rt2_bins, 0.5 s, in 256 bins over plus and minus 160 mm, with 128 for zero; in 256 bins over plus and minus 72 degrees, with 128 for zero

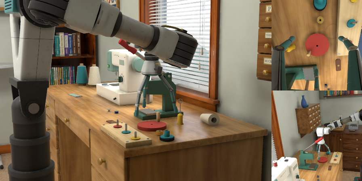R 523 116 74, 0 0 -100, -77 64 0, 175, tips 0 -96 200, 83 48 200, -83 48 200. Base. Camera -235 -1136 395, 47 87 -16, 88 -48 -1

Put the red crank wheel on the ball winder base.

0 128 128 88 128 128 128 57 128 145 128 114 120 128 142 120 128 128 128 128
